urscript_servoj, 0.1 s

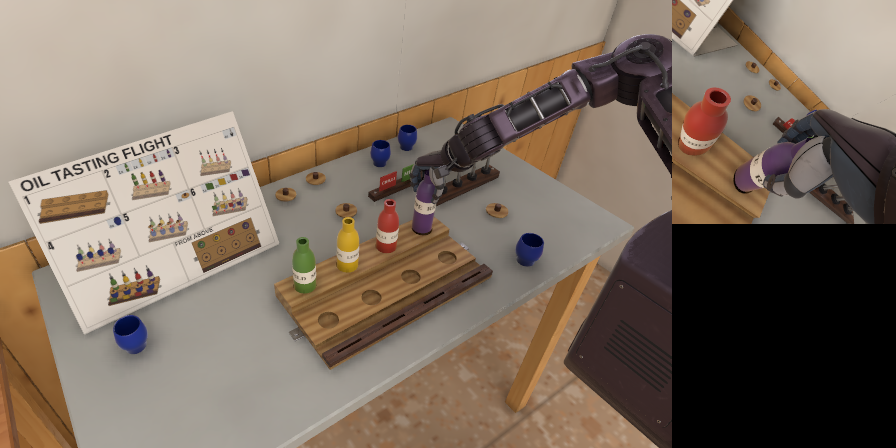R joints 112 31 -126 107 59 -55 90, 548 -87 138, 0 0 -100, 100 0 0, 37, tips 12 15 104, 18 64 105, 4 65 106, -10 59 102, -23 61 92. Torso joints 672. Base. Camera -26 515 766, 63 -41 -66, -55 -83 0
servoj([1.9575, 0.5472, -2.1968, 1.8752, 1.0385, -0.9563, 1.5766])
rq_move(138)
set_thumb([0.012, 0.015, 0.104])
set_index([0.018, 0.064, 0.105])
set_middle([0.004, 0.065, 0.106])
set_ring([-0.010, 0.059, 0.102])
set_little([-0.023, 0.061, 0.092])
set_torso([0.672])
set_base([0.000, 0.000, 0.0000])

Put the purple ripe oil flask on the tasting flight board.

rq_move(185)
set_thumb([0.013, 0.033, 0.100])
set_index([0.017, 0.054, 0.103])
set_middle([0.004, 0.057, 0.103])
set_ring([-0.010, 0.058, 0.102])
set_base([0.000, 0.000, 0.0002])
